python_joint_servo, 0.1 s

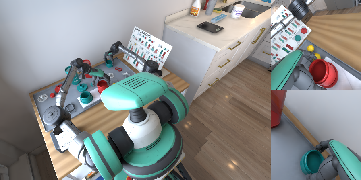R joints 111 23 -76 38 79 -62 -1, 810 -216 32, -1 0 -100, 96 26 -1, 65, tips 15 7 125, 24 87 126, 7 87 125, -10 40 59, -21 40 54. L joints 114 20 -76 69 120 -86 -59, 574 -19 84, 0 -1 -100, 36 93 -1, 86, tips 15 4 124, 24 -97 125, 6 -97 125, -10 -40 64, -21 -39 59. Torso joints 85. Base. Camera -116 193 786, 53 -39 -75, -61 -79 -2
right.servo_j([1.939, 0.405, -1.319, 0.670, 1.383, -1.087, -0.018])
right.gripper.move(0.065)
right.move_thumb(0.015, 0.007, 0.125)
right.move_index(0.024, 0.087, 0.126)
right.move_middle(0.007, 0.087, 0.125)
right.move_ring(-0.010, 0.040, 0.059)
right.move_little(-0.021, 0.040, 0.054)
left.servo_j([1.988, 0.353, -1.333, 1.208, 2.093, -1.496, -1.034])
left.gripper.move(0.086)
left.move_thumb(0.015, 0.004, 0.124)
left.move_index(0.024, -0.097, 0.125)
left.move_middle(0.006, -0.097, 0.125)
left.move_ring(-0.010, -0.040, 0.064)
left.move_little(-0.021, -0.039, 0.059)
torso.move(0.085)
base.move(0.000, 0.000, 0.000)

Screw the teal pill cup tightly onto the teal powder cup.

right.servo_j([1.937, 0.404, -1.319, 0.668, 1.383, -1.086, -0.019])
right.gripper.move(0.050)
right.move_thumb(0.017, 0.041, 0.119)
right.move_index(0.023, 0.070, 0.125)
right.move_middle(0.006, 0.070, 0.122)
right.move_ring(-0.010, 0.041, 0.058)
right.move_little(-0.021, 0.041, 0.053)
left.servo_j([2.013, 0.339, -1.314, 1.184, 2.101, -1.529, -1.021])
left.move_thumb(0.015, 0.003, 0.124)
left.move_ring(-0.010, -0.040, 0.066)
